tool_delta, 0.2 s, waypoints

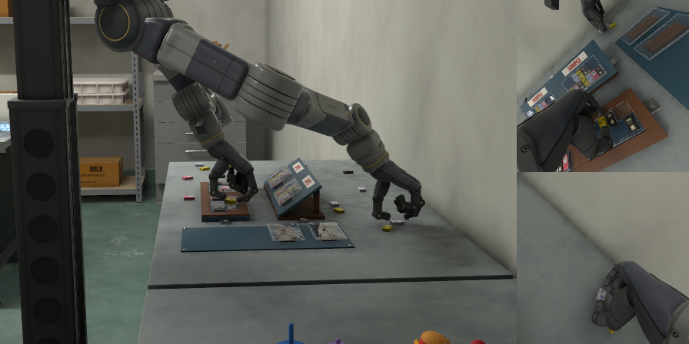R 286 401 1519, 0 100 0, 98 0 20, 16, tips 17 25 106, 17 69 108, 7 44 75, -10 40 66, -21 39 59. L -61 385 1627, -15 99 -2, -99 -15 -9, 11, tips 17 -28 107, 18 -64 108, 6 -45 64, -10 -42 58, -22 -41 52. Base. Camera 407, 0 19 98, 100 0 0

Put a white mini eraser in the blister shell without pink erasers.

R500500504500500500499t500502500i500498500m500500500r500500500l500500500 L502500502512503500489t500496498i501505498m500500500r500499500l500500500
